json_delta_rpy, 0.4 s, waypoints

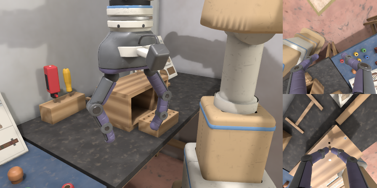R 338 -335 198, 0 0 -100, -98 -21 0, 3, tips 0 -10 145, 0 9 146. L 282 352 259, -1 1 -100, 85 52 -1, 62, tips 0 39 146, 0 -39 146. Base. Camera 246 652 430, 7 -93 -36, -100 -8 0

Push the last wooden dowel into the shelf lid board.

{"right": {"position": {"x": 1.0, "y": -0.8, "z": -2.4}, "rotation": {"roll": -0.2, "pitch": -0.3, "yaw": 0.0}, "grip": 0.00, "thumb": {"thumb_x": 0.0, "thumb_y": 9.2, "thumb_z": -4.0}, "index": {"index_x": 0.0, "index_y": -14.2, "index_z": -6.4}}, "left": {"position": {"x": -0.1, "y": 0.0, "z": 0.1}, "thumb": {"thumb_x": 0.0, "thumb_y": 0.5, "thumb_z": -0.1}, "index": {"index_x": 0.0, "index_y": -0.1, "index_z": 0.7}}}
